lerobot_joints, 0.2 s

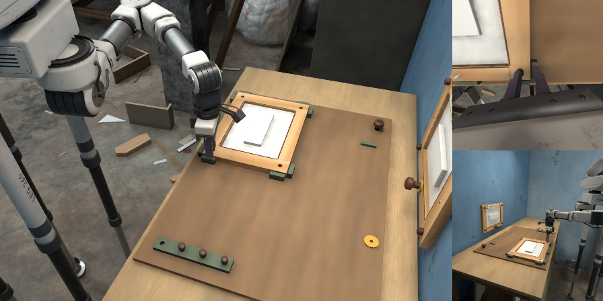R joints -86 97 92 143 88 84 -53, 525 78 894, 1 1 -100, -6 -100 -1, 27. Torso joints 635. Base. Camera 652 -685 1594, -8 73 -68, 100 9 -2
{"j1.pos": -86.5, "j2.pos": 96.8, "j3.pos": 91.9, "j4.pos": 143.4, "j5.pos": 88.5, "j6.pos": 83.6, "j7.pos": -53.5, "grip.pos": 24, "t1.pos": 634.8, "forward.pos": 0.0, "left.pos": 0.0, "turn_left.pos": 0.0}

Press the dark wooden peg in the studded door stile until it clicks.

{"j1.pos": -86.8, "j2.pos": 96.7, "j3.pos": 91.2, "j4.pos": 143.3, "j5.pos": 87.2, "j6.pos": 83.5, "j7.pos": -52.9, "grip.pos": 24, "t1.pos": 634.0, "forward.pos": 0.0, "left.pos": 0.1, "turn_left.pos": 0.0}
